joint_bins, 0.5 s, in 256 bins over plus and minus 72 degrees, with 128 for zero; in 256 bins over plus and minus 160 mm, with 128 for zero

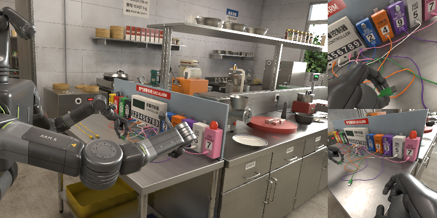R joints 80 19 -69 56 114 -64 -5, 576 19 134, -48 47 -74, 71 71 0, 14, tips 17 27 106, 17 67 108, 6 43 74, -10 40 66, -22 39 59. L joints 11 45 15 114 38 -85 38, 460 436 71, 12 -19 -97, -88 -48 -2, 11, tips 15 -33 124, 24 -59 125, 6 -59 125, -10 -43 56, -22 -42 51. Torso joints 249. Base. Camera 337 -907 526, 25 95 -21, 97 -24 6

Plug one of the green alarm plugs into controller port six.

128 128 128 128 128 128 128 36 128 128 128 128 128 128 128 128 128 128 128 128 128 128 128 136 124 124 123 96 109 164 0 128 125 127 128 129 127 128 130 127 128 128 128 128 128 128 128 128 128 128
